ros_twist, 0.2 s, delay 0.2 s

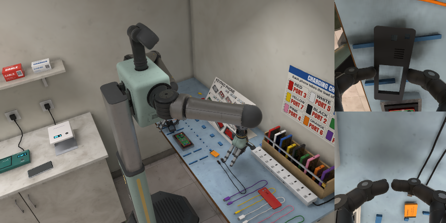R 456 -288 924, 0 1 -100, -97 -25 0, 2, tips 0 -11 129, 23 103 129, 0 9 130, -23 103 129. L 254 213 881, 0 1 -100, 98 -20 0, 40, tips 0 31 129, 23 -89 140, 0 -27 131, -23 -81 144. Base. Camera -286 -1141 2066, 29 75 -59, 90 -43 -10

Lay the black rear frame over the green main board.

right_twist: {linear: {x: 0.000, y: 0.002, z: 0.001}, angular: {x: 0.00, y: 0.00, z: 0.00}}
right_gripper: {position: 0.003}
right_thumb: {thumb_x: 0.000, thumb_y: 0.000, thumb_z: 0.000}
right_index: {index_x: 0.000, index_y: 0.000, index_z: 0.000}
right_middle: {middle_x: 0.000, middle_y: 0.000, middle_z: 0.000}
right_ring: {ring_x: 0.000, ring_y: 0.000, ring_z: 0.000}
left_twist: {linear: {x: 0.004, y: -0.093, z: 0.043}, angular: {x: 0.00, y: 0.00, z: 0.13}}
left_gripper: {position: 0.025}
left_thumb: {thumb_x: 0.000, thumb_y: 0.000, thumb_z: 0.000}
left_index: {index_x: 0.000, index_y: 0.032, index_z: 0.017}
left_middle: {middle_x: 0.000, middle_y: 0.000, middle_z: 0.000}
left_ring: {ring_x: 0.000, ring_y: 0.009, ring_z: 0.005}
cmd_vel: {linear: {x: 0.000, y: 0.000}, angular: {z: 0.00}}
